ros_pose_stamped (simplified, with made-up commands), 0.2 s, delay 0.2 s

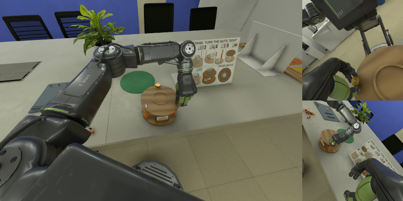R 423 -320 345, -2 -2 -100, 51 86 -2, 36, tips 15 21 125, 23 72 125, 6 73 125, -10 40 66, -22 39 60. L 433 4 127, -1 -1 -100, 90 44 -2, 17, tips 19 -32 124, 24 -67 126, 6 -60 125, -10 -43 56, -22 -42 50. Base. Head 20 50. Camera 94 24 510, 60 22 -77, 34 -94 0
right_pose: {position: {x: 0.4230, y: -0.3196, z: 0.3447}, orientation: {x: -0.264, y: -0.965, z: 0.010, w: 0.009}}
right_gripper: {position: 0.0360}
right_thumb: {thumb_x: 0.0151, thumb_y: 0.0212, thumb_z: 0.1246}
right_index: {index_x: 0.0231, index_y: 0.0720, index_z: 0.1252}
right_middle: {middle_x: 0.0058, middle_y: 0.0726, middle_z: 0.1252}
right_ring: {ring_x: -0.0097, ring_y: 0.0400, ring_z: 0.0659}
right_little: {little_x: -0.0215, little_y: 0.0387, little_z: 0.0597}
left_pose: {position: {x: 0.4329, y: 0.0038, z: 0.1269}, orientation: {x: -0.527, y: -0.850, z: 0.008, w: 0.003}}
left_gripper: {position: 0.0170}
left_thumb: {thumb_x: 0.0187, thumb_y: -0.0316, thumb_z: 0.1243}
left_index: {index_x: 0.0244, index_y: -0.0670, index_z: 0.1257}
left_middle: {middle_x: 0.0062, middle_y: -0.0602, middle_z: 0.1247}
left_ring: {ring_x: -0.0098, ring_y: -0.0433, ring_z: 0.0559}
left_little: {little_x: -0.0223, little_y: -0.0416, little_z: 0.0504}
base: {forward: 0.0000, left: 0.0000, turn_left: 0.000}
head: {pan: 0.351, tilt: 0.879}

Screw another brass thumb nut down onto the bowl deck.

right_pose: {position: {x: 0.4231, y: -0.3198, z: 0.3446}, orientation: {x: -0.264, y: -0.965, z: 0.011, w: 0.009}}
right_gripper: {position: 0.0362}
right_thumb: {thumb_x: 0.0153, thumb_y: 0.0214, thumb_z: 0.1248}
right_index: {index_x: 0.0232, index_y: 0.0719, index_z: 0.1252}
right_middle: {middle_x: 0.0058, middle_y: 0.0727, middle_z: 0.1252}
right_ring: {ring_x: -0.0097, ring_y: 0.0400, ring_z: 0.0650}
right_little: {little_x: -0.0213, little_y: 0.0386, little_z: 0.0597}
left_pose: {position: {x: 0.4329, y: 0.0036, z: 0.1279}, orientation: {x: -0.530, y: -0.848, z: 0.009, w: 0.002}}
left_gripper: {position: 0.0278}
left_thumb: {thumb_x: 0.0178, thumb_y: -0.0238, thumb_z: 0.1245}
left_index: {index_x: 0.0242, index_y: -0.0745, index_z: 0.1260}
left_middle: {middle_x: 0.0061, middle_y: -0.0688, middle_z: 0.1251}
left_ring: {ring_x: -0.0099, ring_y: -0.0424, ring_z: 0.0569}
left_little: {little_x: -0.0217, little_y: -0.0411, little_z: 0.0513}
